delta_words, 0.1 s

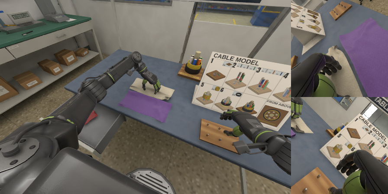R 341 419 216, 3 94 33, 8 -34 94, 43, tips 15 18 124, 21 76 125, 4 76 125, -12 76 122, -28 78 109. L 29 495 504, 0 100 -1, -92 1 40, 63, tips 15 -8 125, 21 -86 126, 4 -86 125, -13 -86 121, -28 -89 109. Base. Head 22 48. Camera 1318, 0 74 67, 100 0 0

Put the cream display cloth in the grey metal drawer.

R right 0 close 1t500499500i500500500m500501500r500500500l500500500 L down 2 open 1t500500500i500501500r500500500l500500500 B500500500
